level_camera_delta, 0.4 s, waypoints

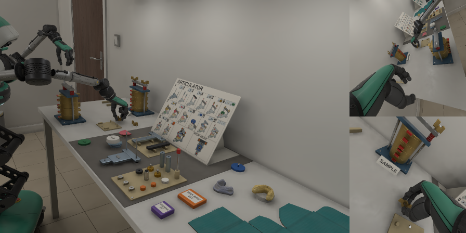R -273 488 1426, -1 100 0, 82 0 57, 12, tips 15 32 124, 24 59 126, 6 58 125, -10 41 57, -22 41 52. L -658 250 1698, 0 100 -1, -95 0 32, 36, tips 15 -21 124, 24 -72 125, 7 -73 125, -10 -40 66, -21 -39 59. Base. Camera 513, 2 31 95, 100 -6 0

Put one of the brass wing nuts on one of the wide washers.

R440440510500500500488t502512497i498491497m500496498r500501499l500500500 L499500500500500500501t500500500i500500500m500500500r500500499l500500500 B500500500
